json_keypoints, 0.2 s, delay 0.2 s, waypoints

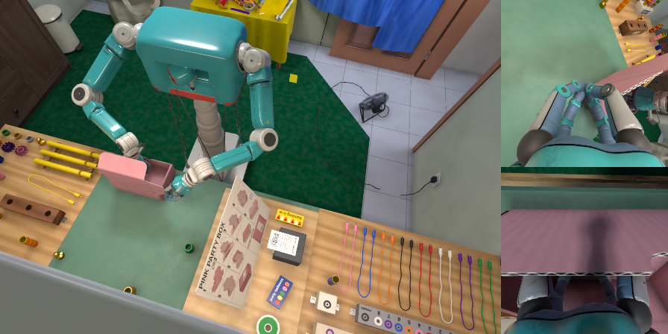R 472 -167 17, 21 0 -98, 70 70 15, 46, tips 0 -27 121, 28 0 121, 0 33 123, -33 0 123. L 584 59 154, 43 -65 -63, 28 -57 77, 0, tips 0 6 123, 8 0 124, 0 -7 124, -8 0 124. Base. Camera 933 481 1253, -45 -11 -88, -25 97 1
{"right": {"points": [447.2, -167.8, 134.7, 448.8, -190.8, 12.3, 495.0, -144.1, 22.2], "thumb": [0.0, -27.3, 120.8], "index": [28.1, 0.0, 121.1], "middle": [0.0, 32.5, 122.8], "ring": [-32.8, 0.0, 123.2]}, "left": {"points": [533.2, 137.1, 230.0, 587.3, 53.6, 162.2, 581.7, 65.0, 146.7], "thumb": [0.0, 6.2, 123.1], "index": [7.7, 0.0, 124.1], "middle": [0.0, -7.0, 123.6], "ring": [-7.6, 0.0, 124.3]}, "base": [0.0, 0.0, 0.000]}

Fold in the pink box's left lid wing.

{"right": {"points": [444.2, -170.4, 117.1, 436.7, -201.8, -7.3, 501.0, -137.5, 6.6], "thumb": [0.0, -53.0, 125.7], "index": [51.6, 0.0, 125.4], "middle": [0.0, 32.9, 122.9], "ring": [-33.1, 0.0, 123.2]}, "left": {"points": [489.3, 111.4, 229.8, 537.1, 23.5, 162.8, 532.5, 35.1, 147.2], "thumb": [0.0, 1.9, 120.6], "index": [2.1, 0.0, 121.1], "middle": [0.0, -2.1, 120.7], "ring": [-0.5, 0.0, 120.6]}, "base": [-0.2, 0.0, 0.000]}
